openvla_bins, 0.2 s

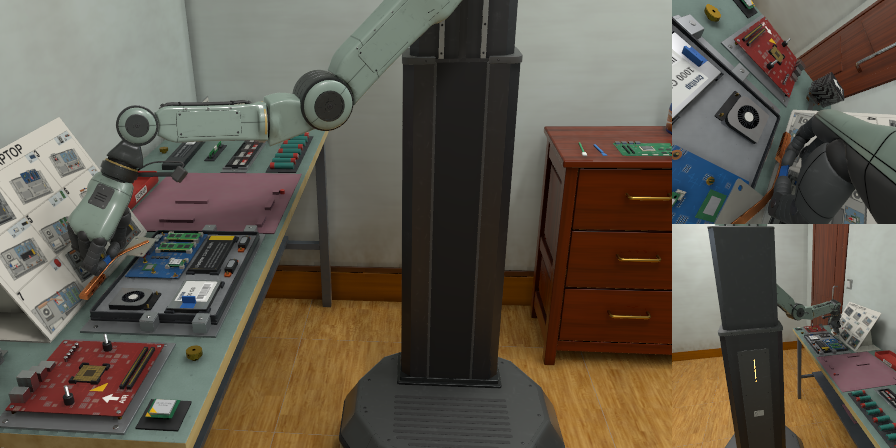R -426 73 1239, -22 76 61, -33 54 -78, 6, tips 22 38 128, 25 73 131, 8 53 77, -14 51 68. Base. Camera 618, -4 -91 -41

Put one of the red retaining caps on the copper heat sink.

135 127 124 112 116 125 0 128 128 128 128 128 128 128 128 128 128 128 128 128 128 128
